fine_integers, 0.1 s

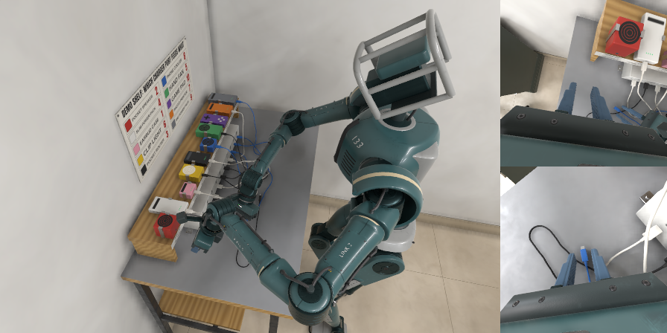R 473 136 37, 21 45 -87, 91 -41 1, 29. L 534 322 204, 43 0 -90, 0 -100 0, 28. Base. Camera 250 794 1060, 17 -69 -71, -97 -23 -1
47251,13597,3707,-23432,-15251,-6294,2913,53357,32190,20363,30637,80,6916,2795,0,0,0

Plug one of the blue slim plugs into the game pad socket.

47620,14451,3306,-23313,-15392,-6263,2613,53379,32202,20340,30637,81,6916,2795,5,0,1
